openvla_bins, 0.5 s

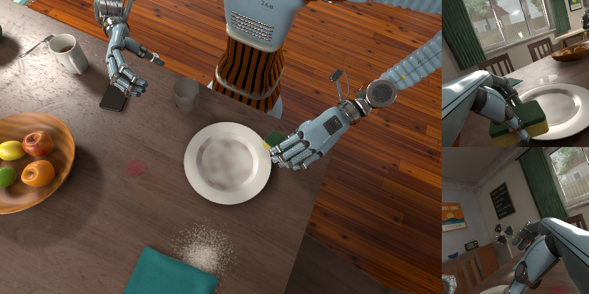R -174 -184 625, 83 49 27, -17 68 -72, 104, tips 16 29 127, 25 149 128, 6 149 127, -11 150 122, -28 152 106. L 164 -4 672, -44 25 86, 68 -53 51, 51, tips 16 -54 128, 25 -121 127, 6 -121 127, -11 -121 122, -28 -129 106. Camera 699, 5 -39 -92

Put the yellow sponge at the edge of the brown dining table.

147 127 148 116 60 118 244 128 128 128 128 128 128 128 128 128 128 128 128 128 128 128 182 114 169 143 137 130 115 128 128 128 128 128 128 128 128 128 128 128 128 128 128 128
